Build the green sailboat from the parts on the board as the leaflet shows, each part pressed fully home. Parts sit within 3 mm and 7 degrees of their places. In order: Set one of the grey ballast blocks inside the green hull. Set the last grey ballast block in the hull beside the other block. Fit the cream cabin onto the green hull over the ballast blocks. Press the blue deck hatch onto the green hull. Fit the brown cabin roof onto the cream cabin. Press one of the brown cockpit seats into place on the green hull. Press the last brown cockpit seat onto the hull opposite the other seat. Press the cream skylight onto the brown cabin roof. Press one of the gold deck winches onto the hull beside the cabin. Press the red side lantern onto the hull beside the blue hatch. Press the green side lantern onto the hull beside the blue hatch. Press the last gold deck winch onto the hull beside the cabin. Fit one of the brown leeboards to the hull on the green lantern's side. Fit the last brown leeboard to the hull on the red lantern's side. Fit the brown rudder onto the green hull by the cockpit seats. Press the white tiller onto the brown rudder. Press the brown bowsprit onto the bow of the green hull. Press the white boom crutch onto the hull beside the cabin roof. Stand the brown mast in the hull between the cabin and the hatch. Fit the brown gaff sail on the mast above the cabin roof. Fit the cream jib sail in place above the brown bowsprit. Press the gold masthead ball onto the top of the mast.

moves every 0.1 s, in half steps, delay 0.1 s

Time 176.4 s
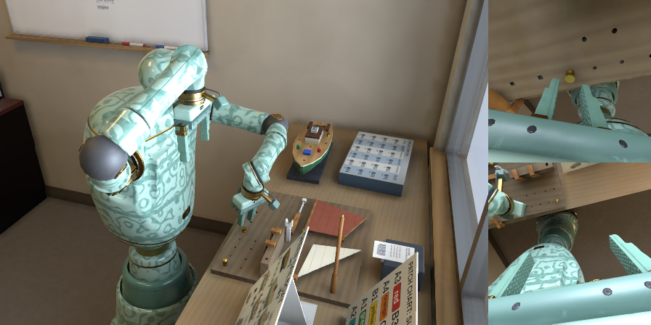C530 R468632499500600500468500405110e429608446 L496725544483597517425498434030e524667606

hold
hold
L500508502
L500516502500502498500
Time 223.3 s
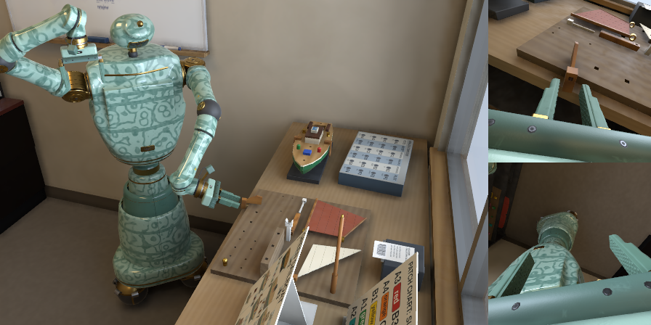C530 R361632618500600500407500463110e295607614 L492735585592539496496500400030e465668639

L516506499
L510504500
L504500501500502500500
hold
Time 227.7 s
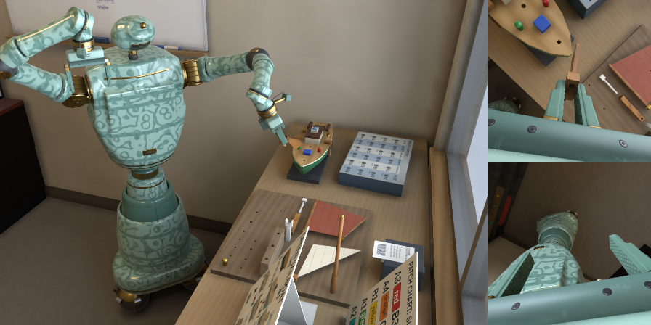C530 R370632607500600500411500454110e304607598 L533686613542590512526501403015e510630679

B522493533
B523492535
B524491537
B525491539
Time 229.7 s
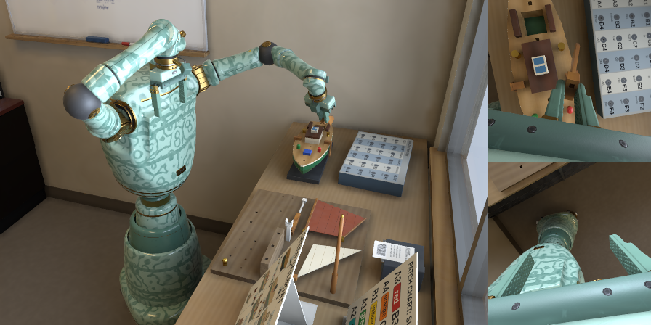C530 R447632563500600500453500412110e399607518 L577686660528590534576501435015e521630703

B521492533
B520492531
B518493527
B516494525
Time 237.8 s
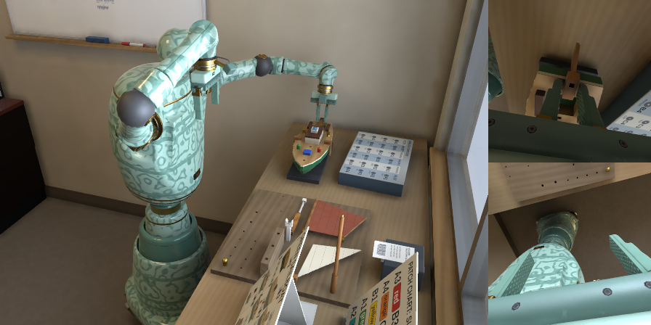C530 R471632560500600500468500405110e432607507 L583711712492596475595500469023e515650729

L497450487502502500500
L488452457504502499500
L482460429504500499500
L476470409504500499500
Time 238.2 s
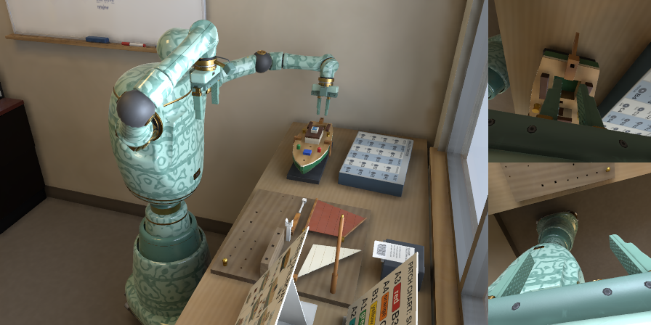C530 R471632560500600500468500405110e432607507 L582703708492597476595500468023e514647730

L473478401504500499505
L474486397504500499500
L473490394504500499500
L473496394504500499500
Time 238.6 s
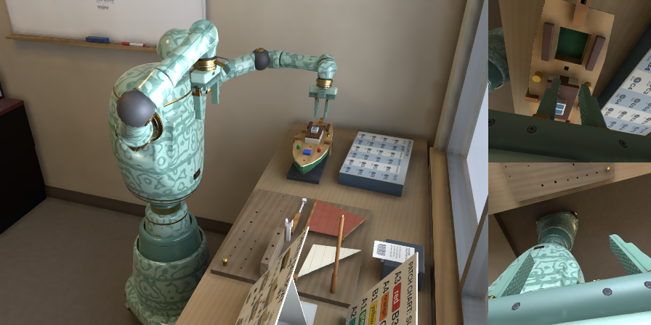C530 R471632560500600500468500405110e432607507 L577698688493598480595500468028e514645729

L473498394504502499500
L474502397504502499500
L475502395504500499500
L474506397504500499500
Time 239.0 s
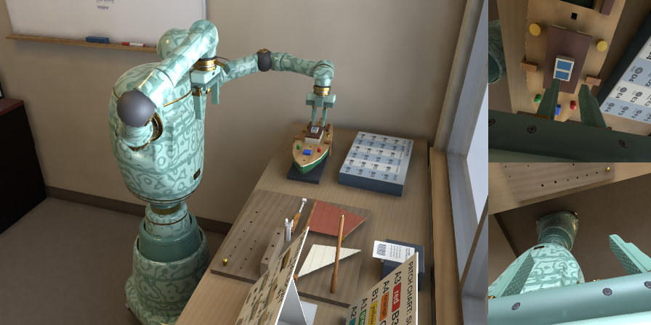C530 R471632560500600500468500405110e432607507 L570698664494599484595500468028e520644720

L474508397505500497500e528494440
L474510399505500497500
L474512399504500499500
L472516396504502499500
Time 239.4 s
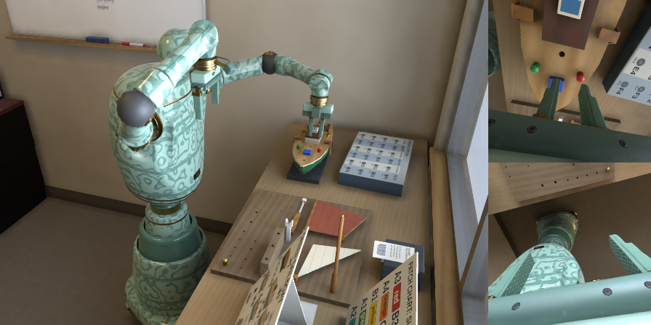C530 R471632560500600500468500405110e432607507 L565699645496599488595500468028e524643711

L474518397505500497500
L474520399505500497500
L473524401504500499500
L475526401504502499500
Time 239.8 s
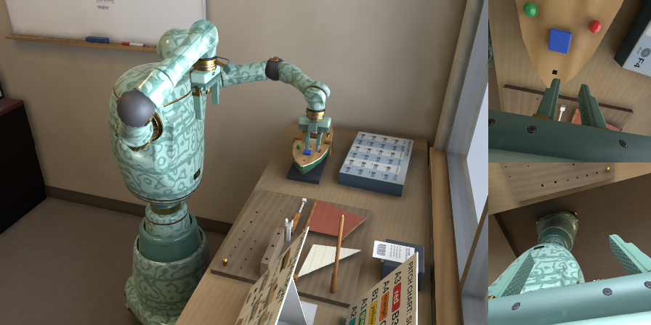C530 R471632560500600500468500405110e432607507 L559704621497600492595500468028e529645689

L475532403505502497500
L476538405
L478542410503500496500
L481546423502500498500
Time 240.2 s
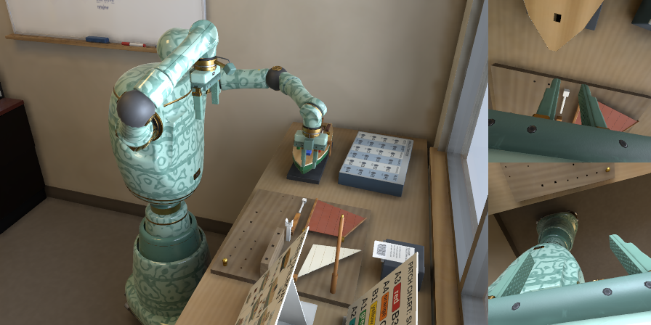C530 R471632560500600500468500405110e432607507 L554711601498600495594500467028e528650669

L483548435502500498500
L489548455502500498500
L491544472
L495538485
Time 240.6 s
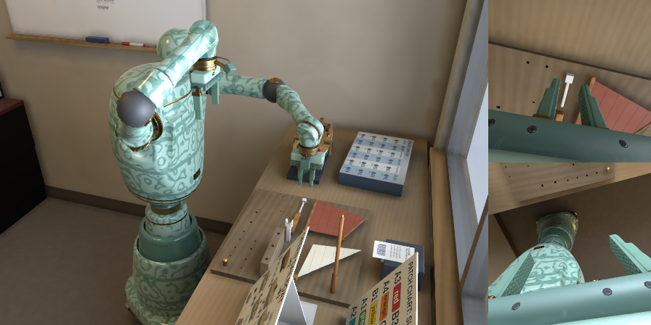C530 R471632560500600500468500405110e432607507 L550721588499600498594501467028e525656656

L497528493
L500516498
hold
hold
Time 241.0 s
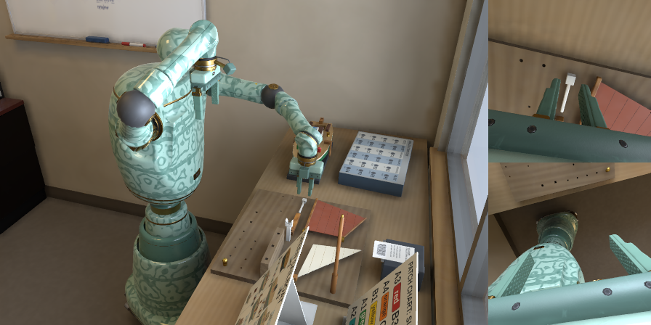C530 R471632560500600500468500405110e432607507 L550726587499600498594500467028e524658655

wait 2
L498510500502500500500
L498522500
L498530500502500500500
L500530500
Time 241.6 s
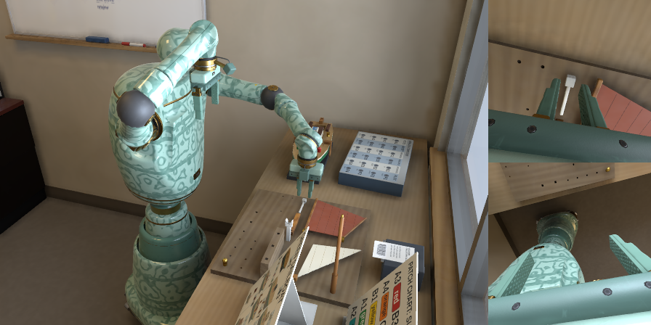C530 R471632560500600500468500405110e432607507 L550729587499600499594501467028e523661654

L500524500
L500516500
hold
hold
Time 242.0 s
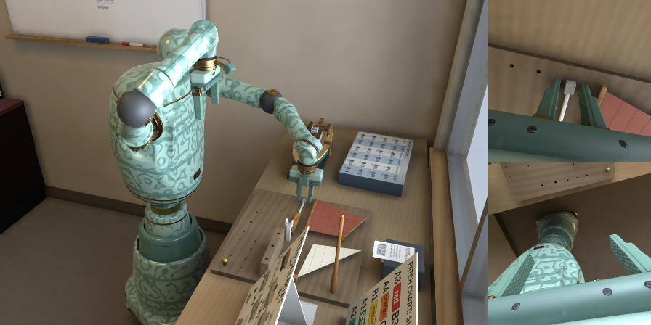C530 R471632560500600500468500405110e432607507 L550734586498600499594501467028e523663653

hold
L500498502500500498472
hold
L498500500500500500500
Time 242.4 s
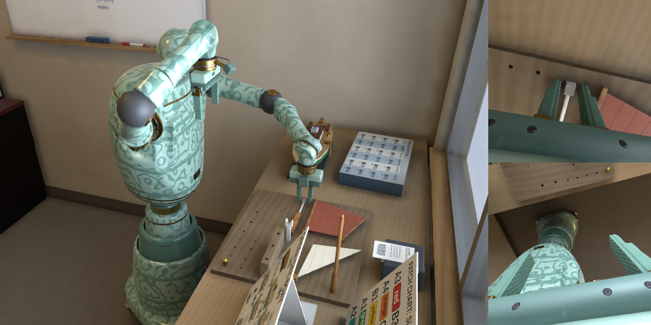C530 R471632560500600500468500405110e432607507 L550734587499600499594500467013e523663653

L498500500
hold
hold
L498490500
L498478500
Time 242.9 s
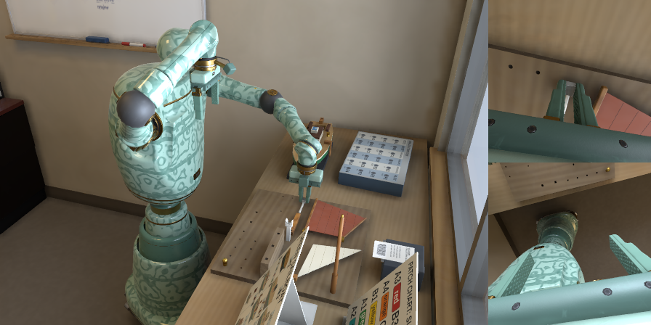C530 R471632560500600500468500405110e432607507 L550734586499600499594501467013e523663653

L500460502
L501448506
L505434517
L506428530
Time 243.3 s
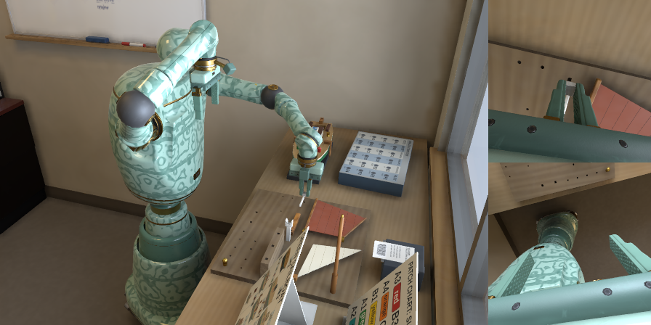C530 R471632560500600500468501405110e432607507 L550726587499600499594500467013e524659654

L510424551
L514426570
L520432584
L522442592
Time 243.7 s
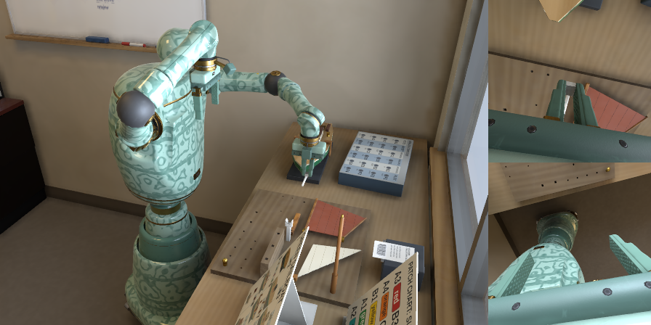C530 R471632560500600501468501405110e432608507 L554709601500600499594500467013e528647670

L523452597502498500500
L522460601
L524466603
L525468605
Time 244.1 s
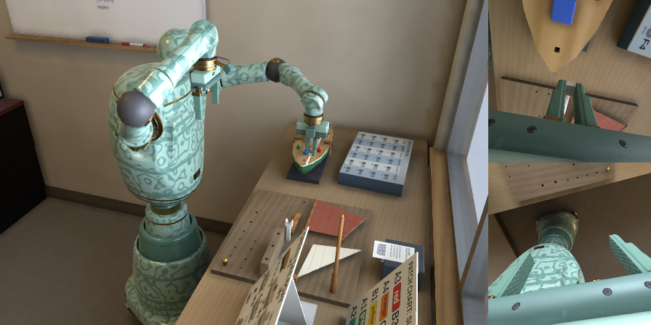C530 R471632560500600501468501405110e432608507 L558701619500600499595500468013e529642684

L525474605
L525476605
L525482605
L525484607
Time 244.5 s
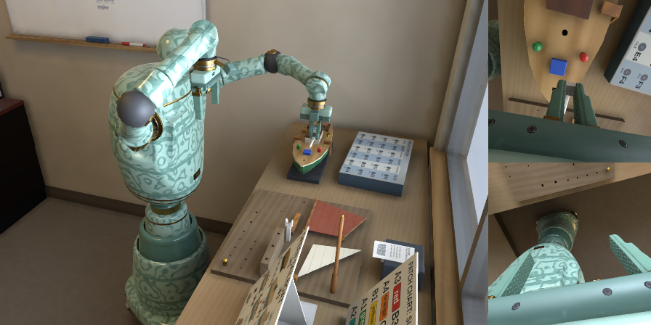C530 R471632560500600501468501405110e432608507 L565695643500600499595500468013e525638705

L525488607500498500500
L525488605
L525492605
L525496607
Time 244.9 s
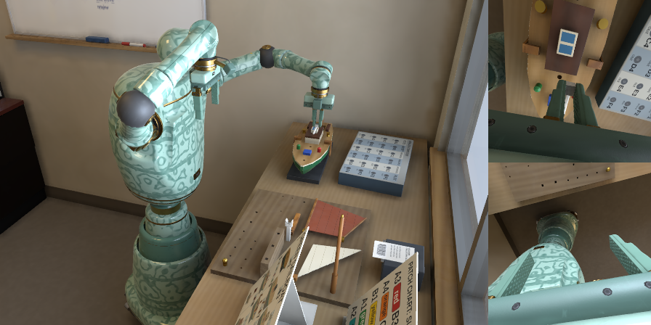C530 R471632560500600500468501405110e432608507 L571693665500600499595500468013e519638718

L525500607
L525502607
L525506605
L525510605
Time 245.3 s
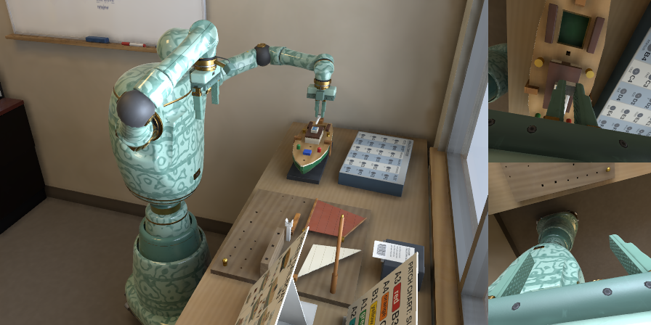C530 R471632560500600500468501405110e432608507 L576693685500600499595500468013e516639725

L525514599
L520518590
L519522577
L515524566
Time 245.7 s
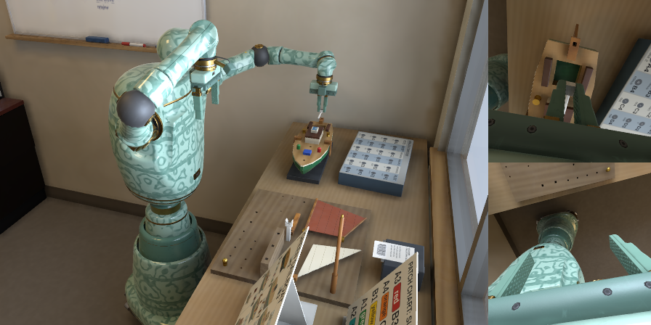C530 R471632560500600500468500405110e432607507 L581697706500600499595500468013e512642731

L512526549500498498500
L509528537
L504526521
L502520511
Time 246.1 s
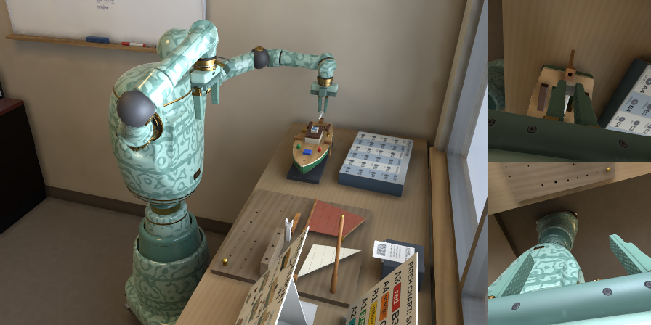C530 R471632560500600500468500405110e432607507 L584703715500600499595499469013e512645731

L500510502
hold
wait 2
L500502500502502500500
L500506500
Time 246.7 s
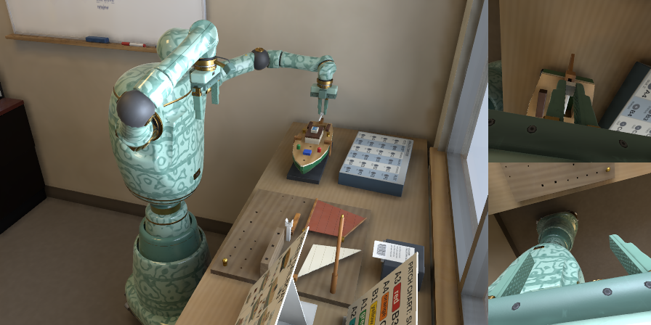C530 R471632560500600500468500405110e432607507 L584704715500600499595499469013e512645732

L500508500502502500500
L500508500
L498510500
L498510500
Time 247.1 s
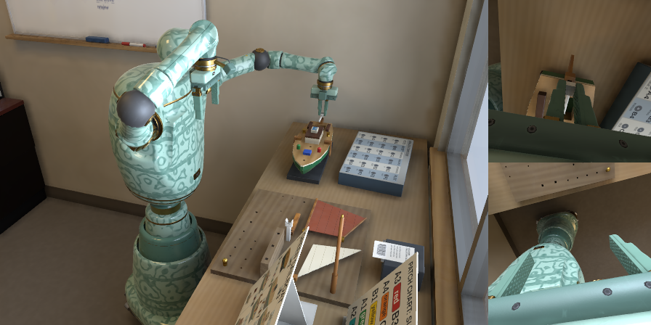C530 R471632560500600500468500405110e432607507 L584706715500600500595500468013e513646731

L498510500
L500510500
L500508500
hold
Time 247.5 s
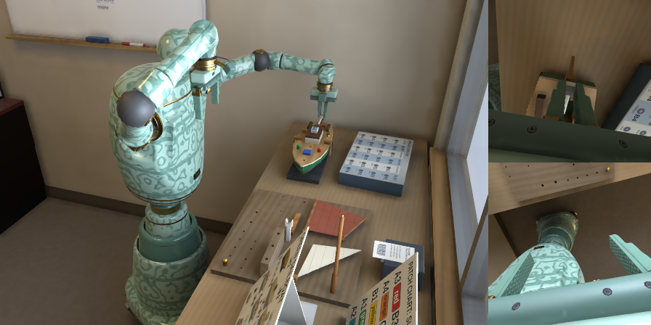C530 R471632560500600500468500405110e432607507 L584709715500600500595500468013e513647731

hold
L498504500
L498510500
L498516500
L498520500
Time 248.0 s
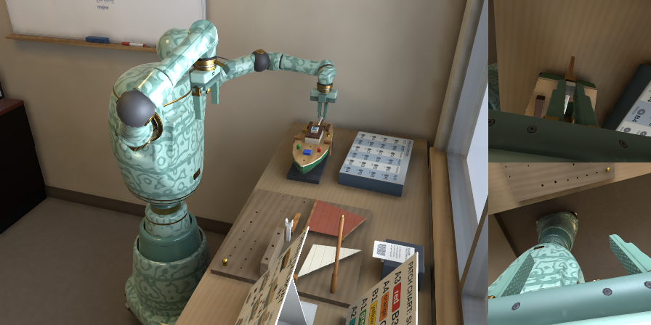C530 R471632560500600500468500405110e432607507 L584709715501600500595499468013e513647731

hold
hold
L498508500
L498498500
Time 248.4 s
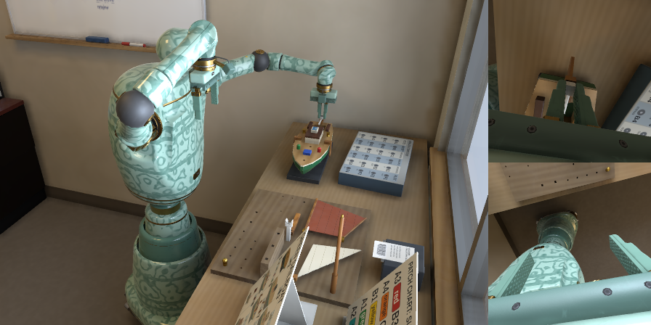C530 R471632560500600500468500405110e432608507 L584709715501600500595499468013e513647731

L498496500
hold
hold
L498496500500500500510
L498496500500500500508
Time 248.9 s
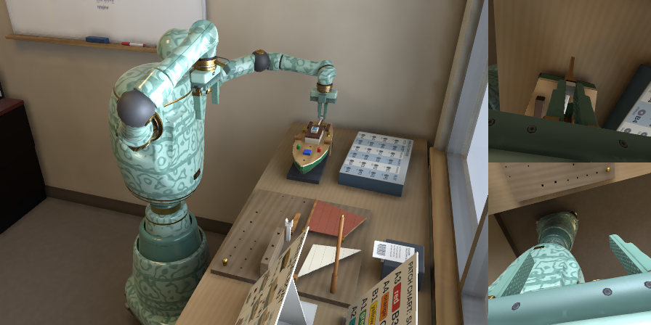C530 R471632560500600500468500405110e432607507 L584709715501600500595500468013e512647731

hold
hold
L500500500
hold
hold
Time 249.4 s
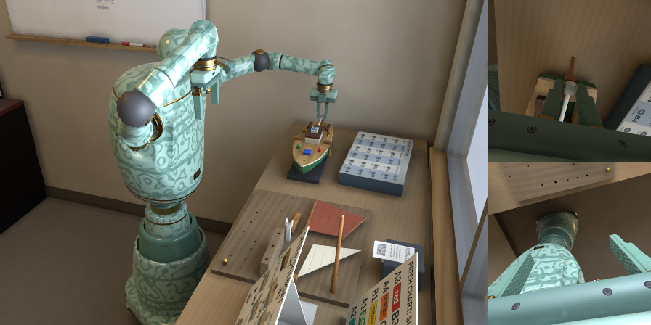C530 R471632560500600500468500405110e432607507 L584709715501600500595500468021e512647731

L498488500
L498478498
L496468489
L490464478e496476501
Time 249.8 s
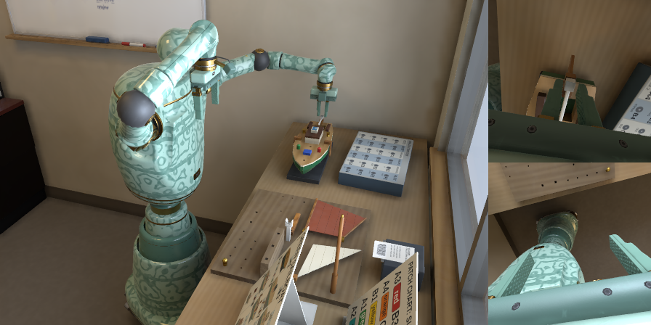C530 R471632560500600500468500405110e432607507 L583705714501600500595500468021e512645731

L485458464
L483458456
L483462456
L484468460500500500509
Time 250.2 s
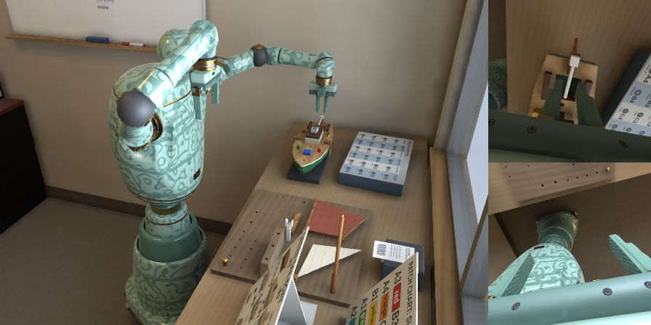C530 R471632560500600500468500405110e432607507 L580697706501600501595499468021e511641732

L486474467
L489480473
hold
hold
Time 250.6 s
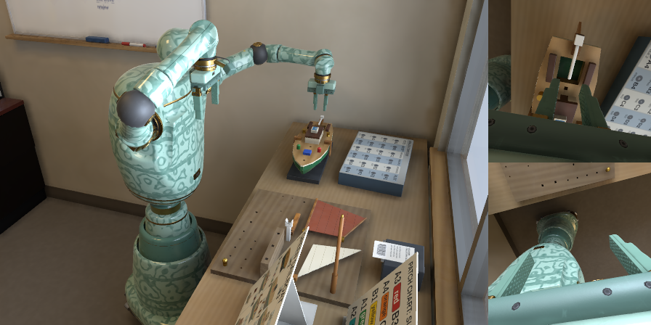C530 R471632560500600500468500405110e432607507 L578693701501600501595499468030e511639731

L500500500
hold
B500499500
B502493500
B505482500
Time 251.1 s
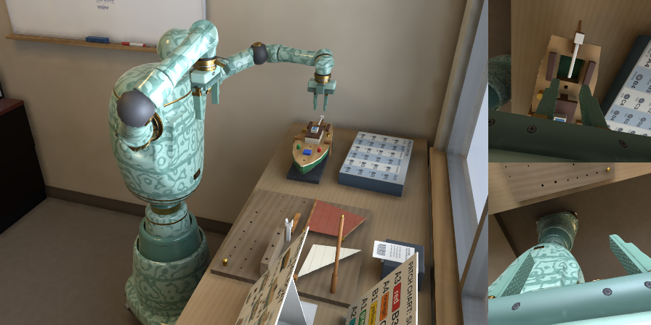C530 R471632560500600500468500405110e432607507 L578693700501600501595500468030e511639731

B508469500
B511457500
L497496493 B513447500
B515440501
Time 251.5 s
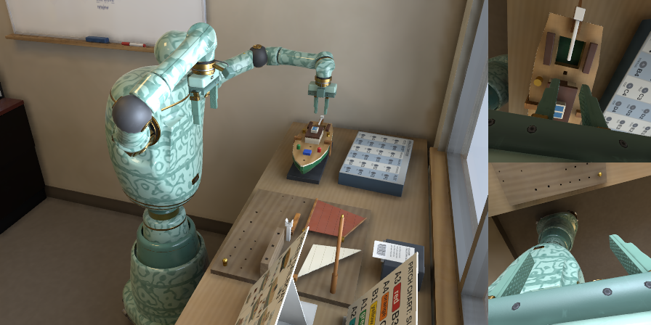C530 R470632548500600500468500405110e431607496 L577693689501600500595500468030e511639719

B516437501
B517437500
B516439500
B514446500
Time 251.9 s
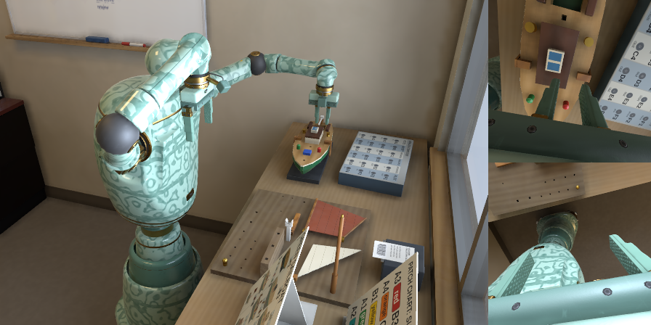C530 R468632518500600500468501405110e429608463 L575693659501600501595500468030e508639687

B511454500
B508466500
B506478501
hold
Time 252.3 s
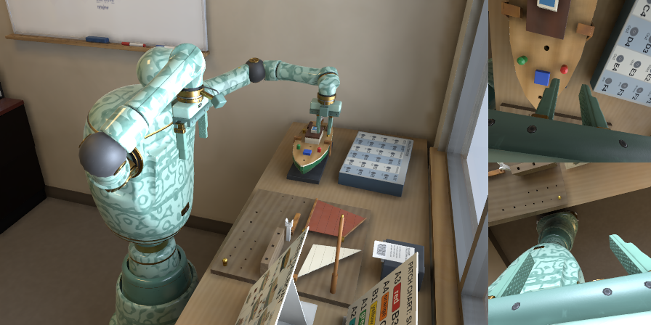C530 R467632500500600501469501405110e428608447 L574693641501600501595500468030e507639671

hold
hold
hold
hold
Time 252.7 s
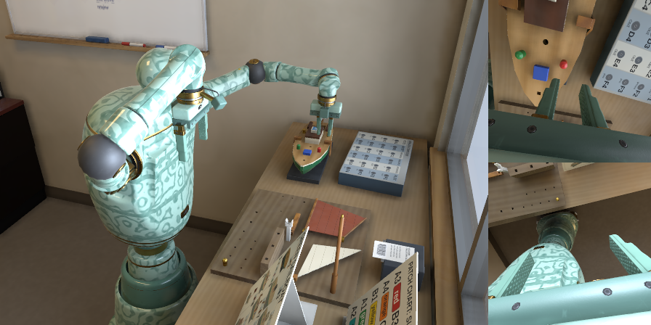C530 R467632500500600500469500405110e428608447 L574693641501600501595500468030e507639671

hold
hold
hold
hold
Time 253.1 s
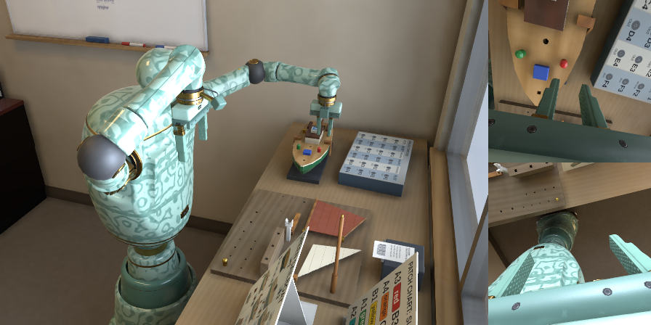C530 R467632500500600500469500405110e428608447 L574693641501600501595500468030e507639671

L498500498
L495502487
L489506475
L484512458
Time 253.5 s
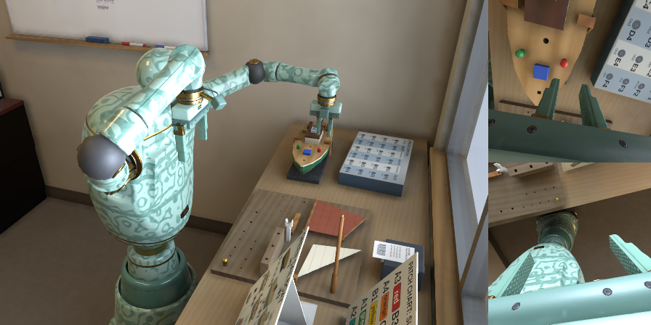C530 R467632500500600500469500405110e428608447 L573693639501600501595500468030e507639671

L479516445
L472520429
L467524420
L465528411
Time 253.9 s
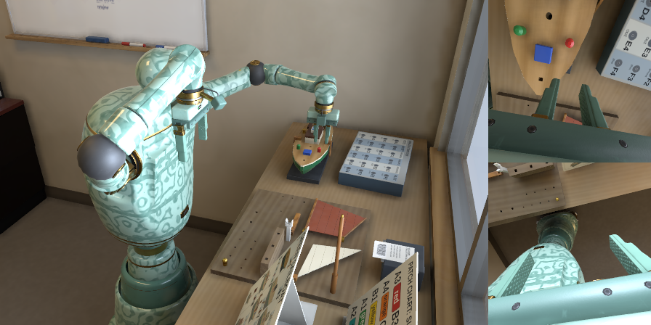C530 R467632500500600500469500405110e428607447 L569697628501600501595500468030e508640670

L462528406
L460530404500502502500
L462530405
L464532405
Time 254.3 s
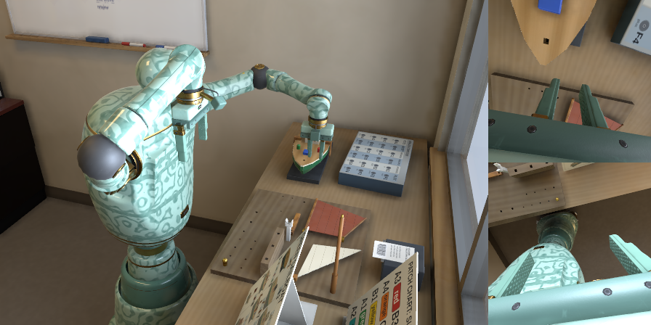C530 R467632500500600500469500405110e428607447 L560704607500600501595500468030e514643662

L462534405
L462536406e528514444
L464534409e527514440
L464536409e525520438
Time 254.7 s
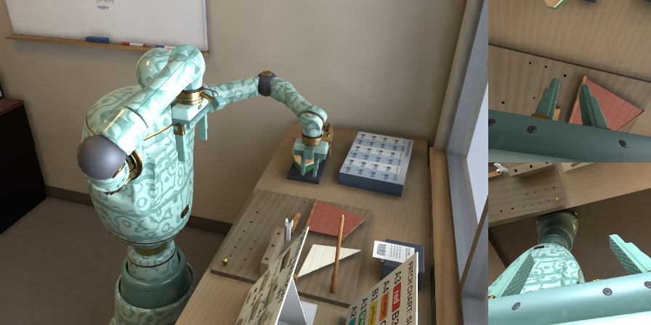C530 R467632500500600500469500405110e428607447 L552711587500600501595501468030e520646650

L465538413498502502500e521522439
L469536422
L473534433
L478534447
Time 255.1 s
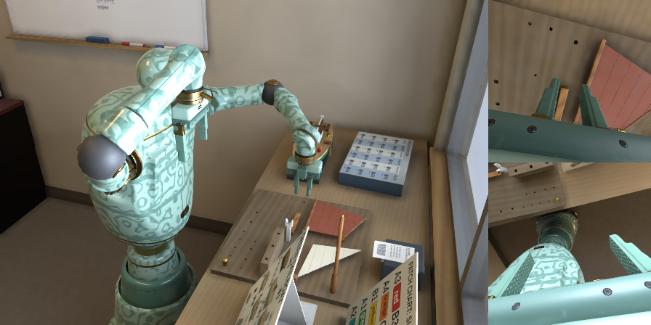C530 R467632499500600500469500405110e428607447 L545719570499600500594501467030e524651637

L484530458
L490526471
L493522484
L495512493
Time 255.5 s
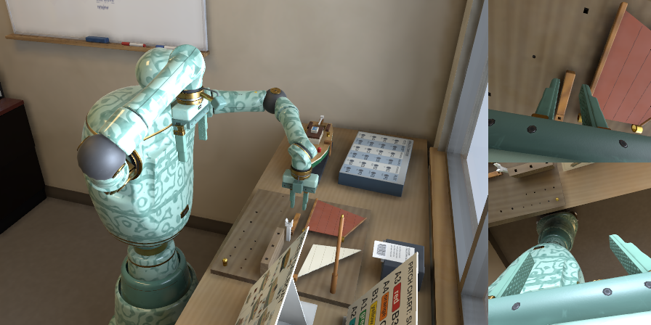C530 R467632499500600500469500405110e428607447 L542725562499600500594501467030e525655631

hold
hold
hold
L500510502
L501522504498498500500
